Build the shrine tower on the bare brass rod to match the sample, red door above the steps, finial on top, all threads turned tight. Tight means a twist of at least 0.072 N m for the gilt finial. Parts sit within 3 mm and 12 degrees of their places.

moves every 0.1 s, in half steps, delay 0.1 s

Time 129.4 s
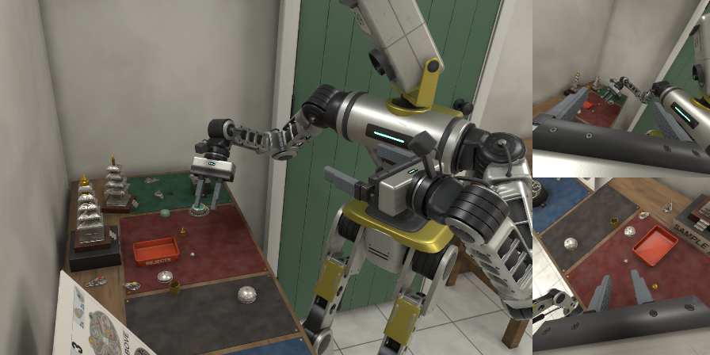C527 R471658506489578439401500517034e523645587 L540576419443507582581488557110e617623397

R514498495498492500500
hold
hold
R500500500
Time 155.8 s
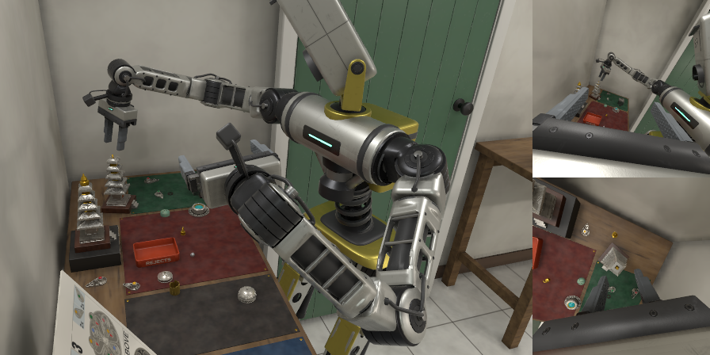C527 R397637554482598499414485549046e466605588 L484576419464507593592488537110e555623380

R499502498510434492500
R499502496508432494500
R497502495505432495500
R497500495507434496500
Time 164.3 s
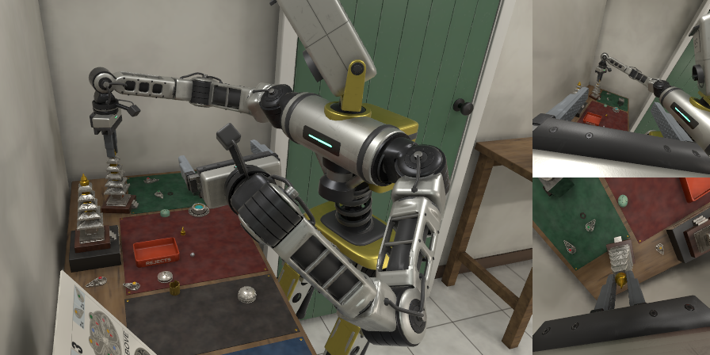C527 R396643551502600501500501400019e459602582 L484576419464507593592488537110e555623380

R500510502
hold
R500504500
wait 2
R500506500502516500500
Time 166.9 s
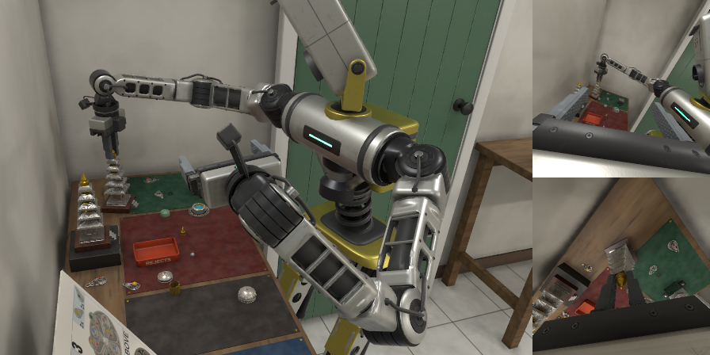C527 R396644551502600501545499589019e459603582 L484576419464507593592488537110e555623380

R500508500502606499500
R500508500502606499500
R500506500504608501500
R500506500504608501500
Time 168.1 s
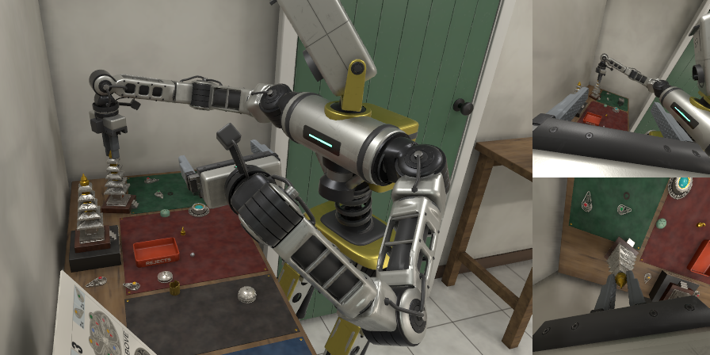C527 R396645551502600501577499436019e458604581 L484576419464507593592488537110e555623380

R500502500500498500509
R500502500500500500500
hold
R500498500500492500500
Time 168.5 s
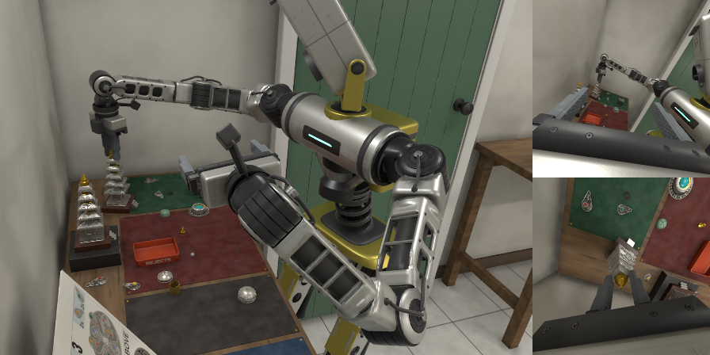C527 R396645551502600501577499436028e459604581 L484576419464507593592488537110e555623380

R500498500500456500500
R500498500498418500500
R500496500498400500500
R498496500498398500500
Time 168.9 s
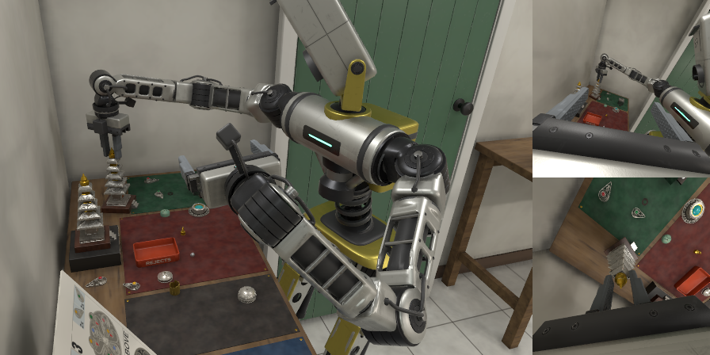C527 R396644551502600501599498484028e459604581 L484576419464507593592488537110e555623380

R498498500499396498500
R500500500499396498500
R500500500498396500500
R500500500496396499500
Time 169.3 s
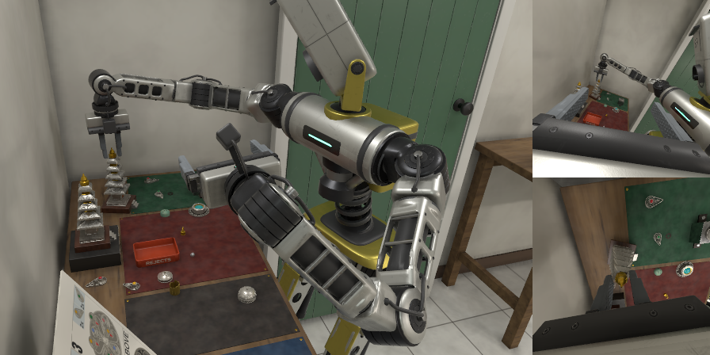C527 R396644551502600502581497559028e458603581 L484576419464507593592488537110e555623380

R500500500496396499500
R500500500498398500500
R500500500498398500500
R500500500498396500500
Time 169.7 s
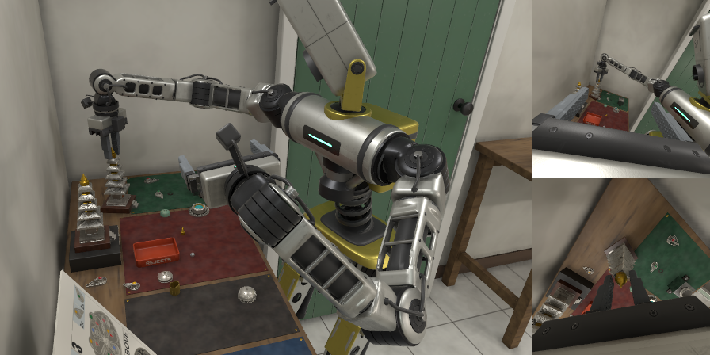C527 R396644551502600501516499599028e459603582 L484576419464507593592488537110e555623380

R500500500498396500500
R500500500498396500500
R500500500499396498500
R500500500499396498500
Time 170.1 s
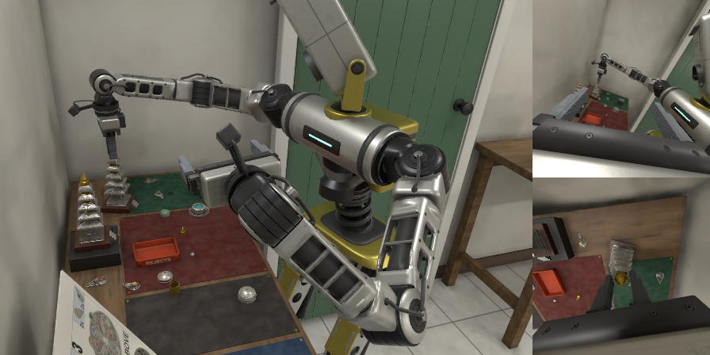C527 R396644551502600501441500580028e459602582 L484576419464507593592488537110e555623380

R500502498498396500500
R500500500498398500500
R500500500499398498500
R498500500497396497500
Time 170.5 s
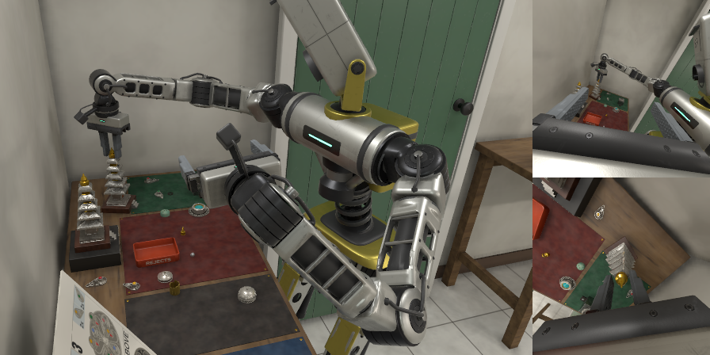C527 R396644551502600502401502515028e458602582 L484576419464507593592488537110e555623380

R500500500496396499500
R500500500498396500500
R500500500498396500500
R500500500499396498500
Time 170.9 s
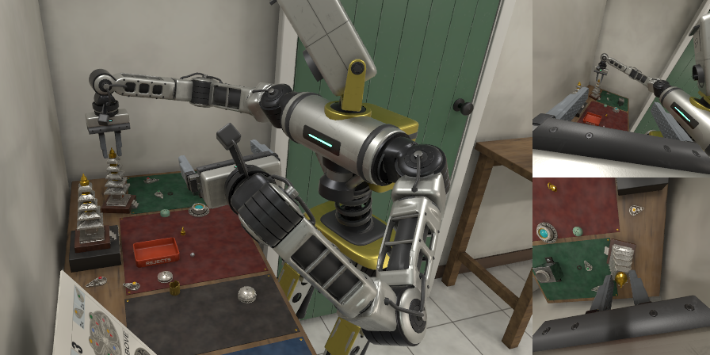C527 R396644551502600501420502440028e459602582 L484576419464507593592488537110e555623380

R500500500499398498500
R500500500498398500500
R500500500498396500500
R500500500498402500500
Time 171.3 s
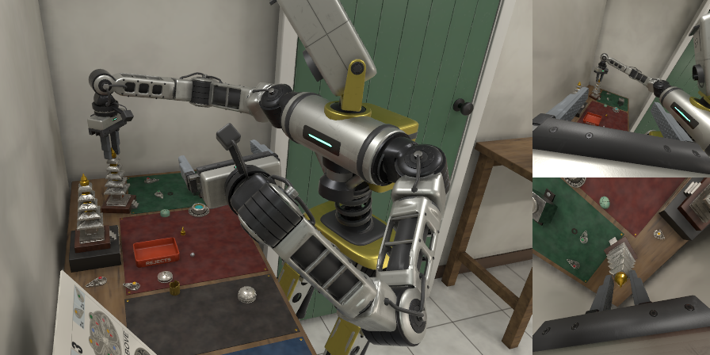C527 R396644551502600501486502401028e459602582 L484576419464507593592488537110e555623380

R500500500498440500500
hold
R500500500500498500500
R500500500500500500472
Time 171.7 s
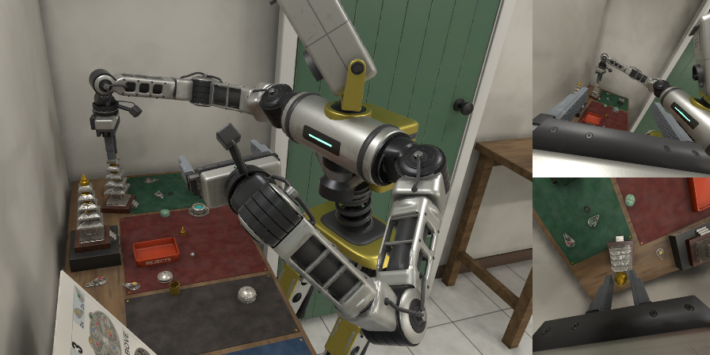C527 R396644551502600501513501401028e459601582 L484576419464507593592488537110e555623380

hold
hold
hold
R500500500500502500500
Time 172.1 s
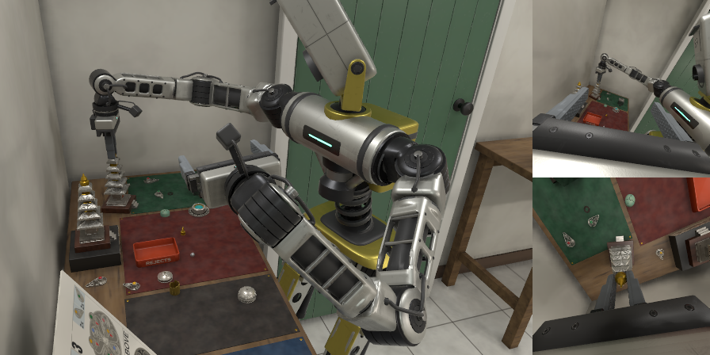C527 R396644551502600501513501401019e459601582 L484576419464507593592488537110e555623380

R500504500502516500500
R500508500502536500500
R500508500502566500500
R500508500502594500500
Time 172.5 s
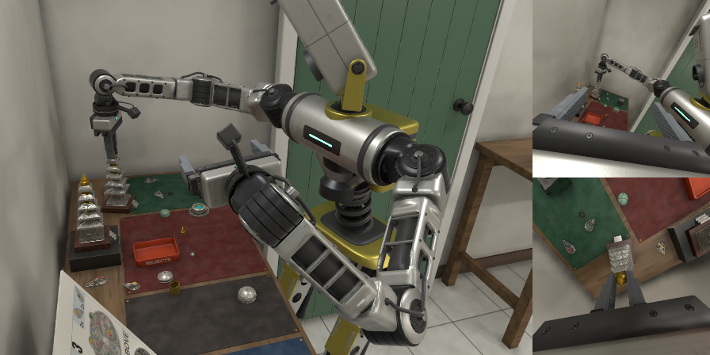C527 R396644551501600501485501401019e459602582 L485576419464507593592488537110e555623380

R500508500502606500500
R500508500502610500500
R500508500502610500500
R500508500502610500500
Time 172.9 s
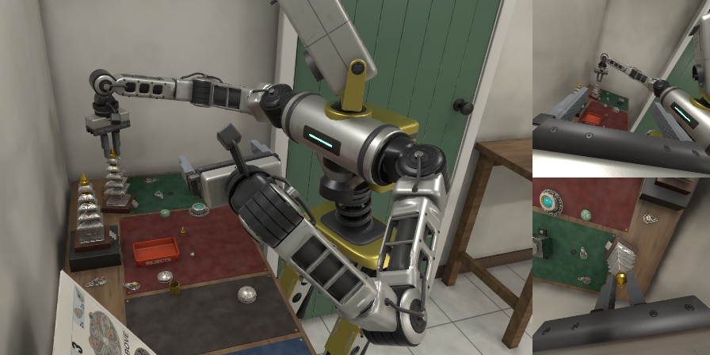C527 R396644551502600502418502443019e459602582 L485576419464507593592488537110e555623380

R500508500502610500500
R500508500502610500500
R500508500502610500500
R500508500502610500500
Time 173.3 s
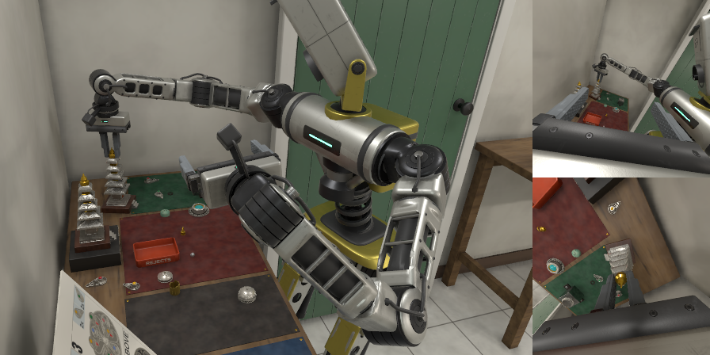C527 R396644551502600501403502523019e459602582 L485576419464507593592488537110e555623380

R500508500502610500500
R500508500502608500500
R500508500502608500500
R500508500504610501500
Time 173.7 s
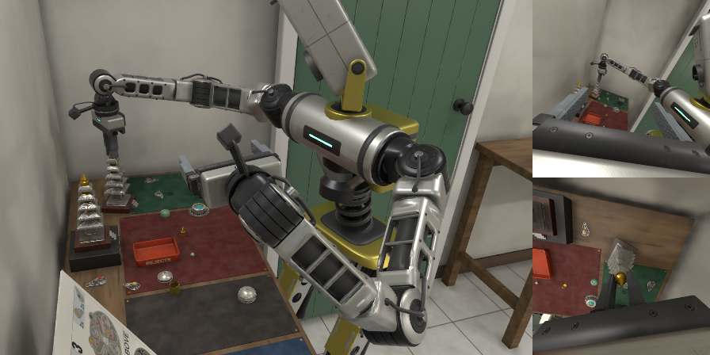C527 R396644551502600501451500587019e459603582 L485576419464507593592488537110e555623380

R500508500504610501500
R500508500502610500500
R500508500502610500500
R500508500502610500500
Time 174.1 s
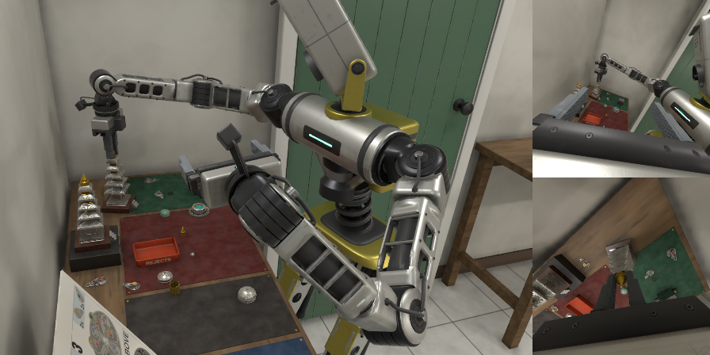C527 R396644551501600501531499595019e459603582 L485576419464507593592488537110e555623380

R500508500502610500500
R500508500502610500500
R500508500502610499500
R500508500502610499500
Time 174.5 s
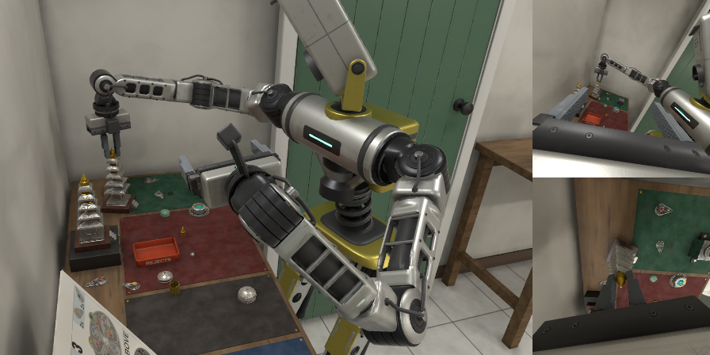C527 R396644551502600501595498531019e459604581 L485576419464507593592488537110e555623380

R500506500502610500500
R500506500502610500500
R500504500502610500500
R500504500502602500500
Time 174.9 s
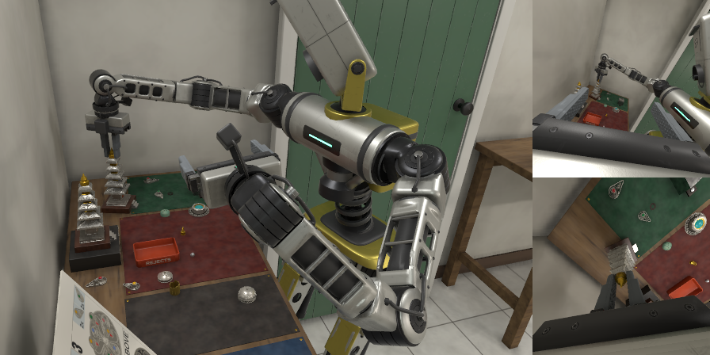C527 R396644551502600501592499460019e458604581 L484576419464507593592488537110e555623380

R500502500502564500500
hold
hold
hold
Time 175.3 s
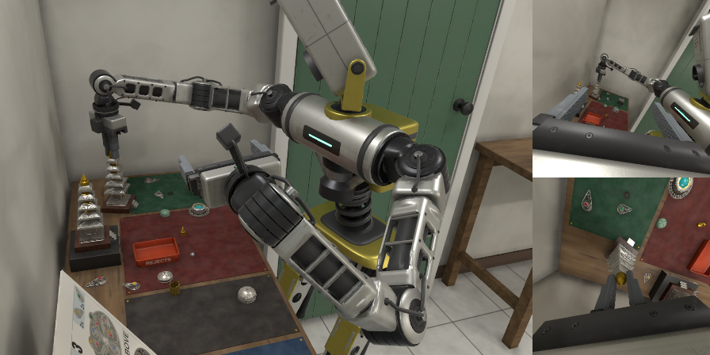C527 R396644551502600501577499437019e458605581 L484576419464507593592488537110e555623380

R500502500500500500510
R500502500500500500509
hold
hold
R500500500500476500500
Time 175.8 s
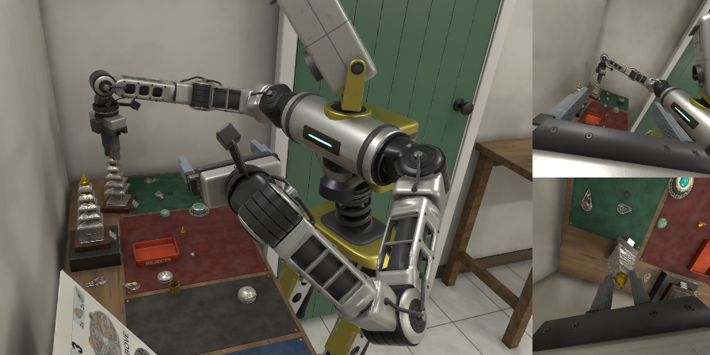C527 R396645551502600501577499437028e459605581 L484576419464507593592488537110e555623380

R500498500500436498500
R500498500499406498500
R500500500496398499500
R500500500498396500500
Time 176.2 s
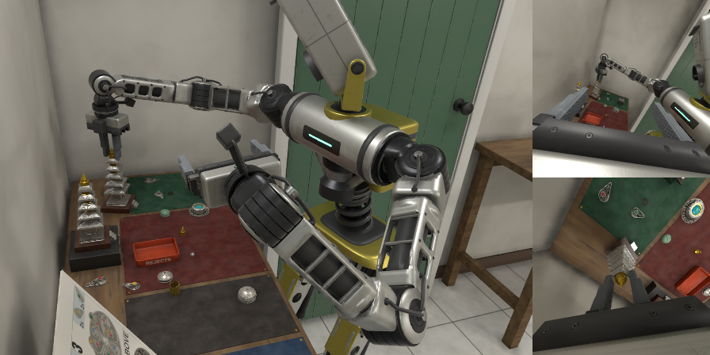C527 R396644551502600501599498484028e458604581 L484576419464507593592488537110e555623380

R500500500498396500500
R500500500498396500500
R500500500498398500500
R500500500498398500500
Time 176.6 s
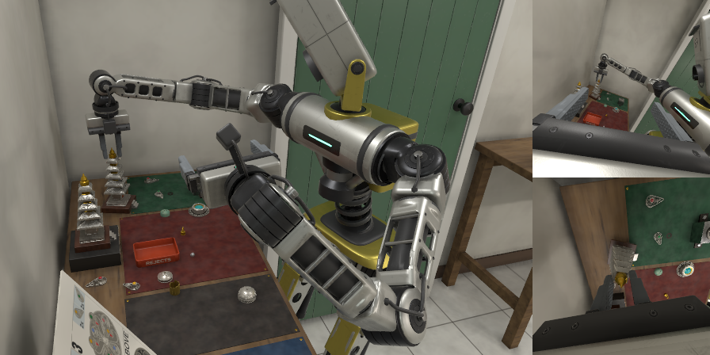C527 R396645551502600501581498559028e459604581 L484576419464507593592488537110e555623380

R500500500499396498500
R500500500499396498500
R500500500498396500500
R500500500496396499500
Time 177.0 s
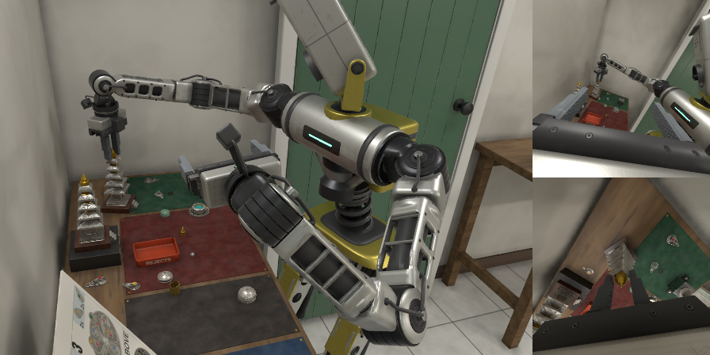C527 R396645551502600502516498599028e459603582 L484576419464507593592488537110e555623380

R500500500496396499500
R498500500498396500500
R500500500498396500500
R500500500499398498500
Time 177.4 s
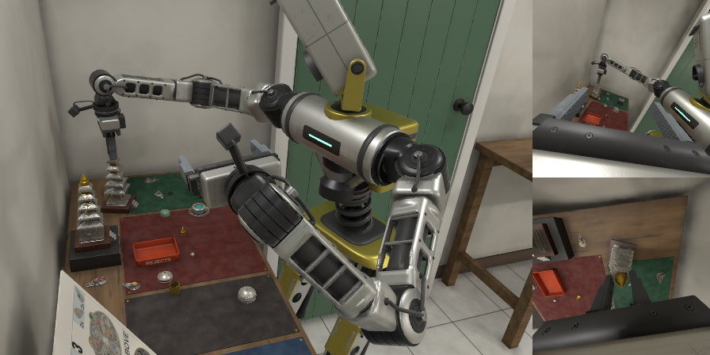C527 R396644551502600501440500580028e459603582 L484576419464507593592488537110e555623380

R500500500499398498500
R500500500498396500500
R500500500498396500500
R500500500498396500500
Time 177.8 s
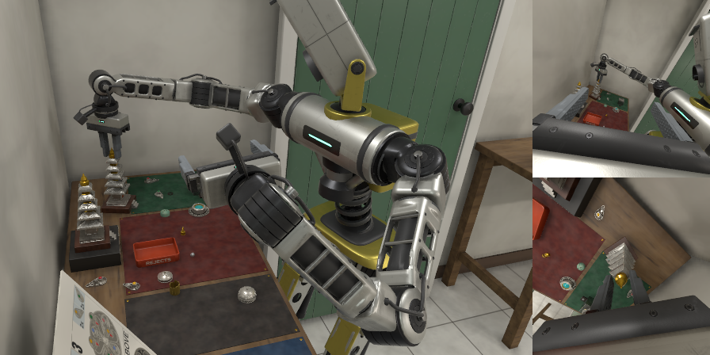C527 R396644551502600501401502515028e459602582 L484576419464507593592488537110e555623380

R500500500499396498500
R500500500499396498500
R500500500496398499500
R500500500496398499500
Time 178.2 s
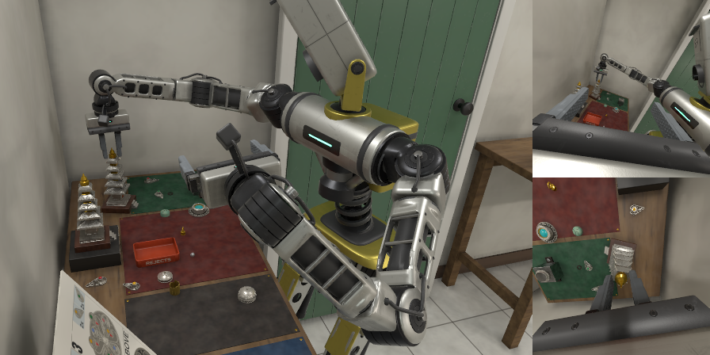C527 R396644551502600501420502440028e459602582 L484576419464507593592488537110e555623380

R500500500499396498500
R500500500499396498500
R500500500498396500500
R500500500498420500500
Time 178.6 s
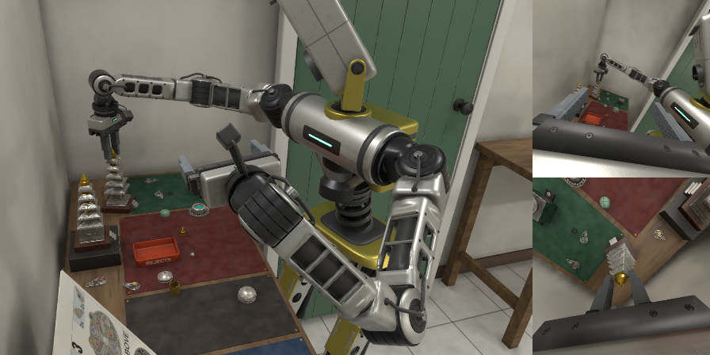C527 R396644551502600501486501401028e459602582 L484576419464507593592488537110e555623380

R500500500500462500500
hold
hold
R500500500500500500472
